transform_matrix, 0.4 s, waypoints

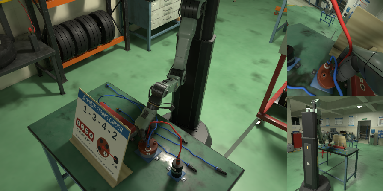R 706 21 919, 6 13 -99, 92 -40 0, 2, tips 19 41 149, 21 70 150, 8 52 81, -13 49 72. Base. Camera 1470 389 1920, -68 -35 -64, -45 90 -1
matrix: 0.397 0.916 0.060 0.706 0.906 -0.401 0.132 0.021 0.145 0.002 -0.989 0.919; gripper: 0.002; thumb: 0.019 0.041 0.149; index: 0.021 0.070 0.150; middle: 0.008 0.052 0.081; ring: -0.013 0.049 0.072
base: 0.000 0.000 0.000

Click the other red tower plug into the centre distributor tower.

matrix: 0.399 0.916 0.052 0.707 0.906 -0.402 0.131 0.022 0.141 -0.005 -0.990 0.899; gripper: 0.000; thumb: 0.023 0.073 0.136; index: 0.027 0.039 0.136; middle: 0.008 0.053 0.077; ring: -0.013 0.050 0.068
